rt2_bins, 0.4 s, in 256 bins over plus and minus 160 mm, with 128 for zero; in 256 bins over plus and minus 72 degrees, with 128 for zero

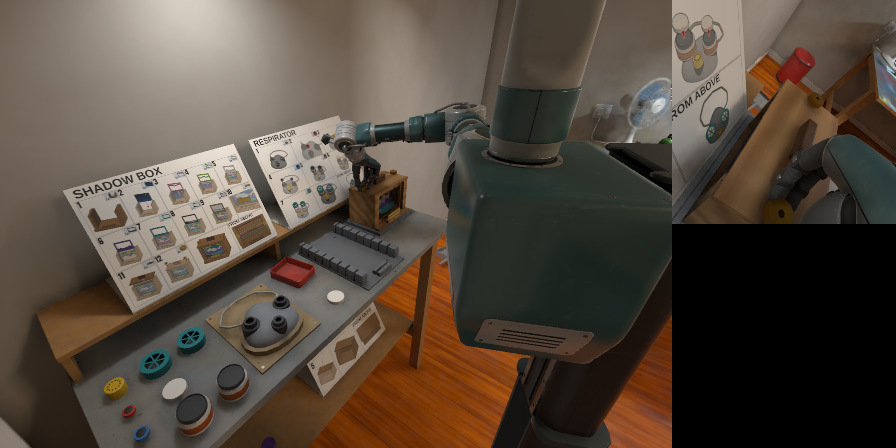R 335 -630 1006, 2 0 -100, -47 -88 -1, 18, tips 14 31 124, 24 63 125, 6 64 125, -10 41 58, -21 40 53. Base. Camera 168 385 1447, 22 -84 -50, -97 -23 -4

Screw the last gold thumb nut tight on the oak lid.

0 128 127 128 129 128 43 247 128 129 128 128 128 128 128 128 128 128 129 127 128 129 127 128 128 128
